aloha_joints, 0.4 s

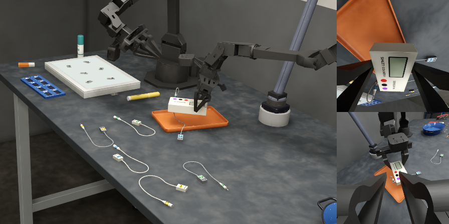R joints 14 7 104 54 96 67, 328 -235 208, -48 71 -51, 85 52 -8, 22. L joints 74 44 54 -9 66 29, 258 -105 75, 22 -24 -94, 73 68 -1, 59. Camera 1343 1040 734, -59 -70 -40, -78 62 7
[1.287, 0.759, 0.934, -0.156, 1.149, 0.508, 0.90, 0.239, 0.126, 1.808, 0.948, 1.672, 1.171, 0.34]

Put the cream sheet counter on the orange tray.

[1.313, 0.870, 0.805, -0.188, 1.160, 0.548, 0.75, 0.039, 0.054, 1.833, 0.867, 1.853, 1.099, 0.38]
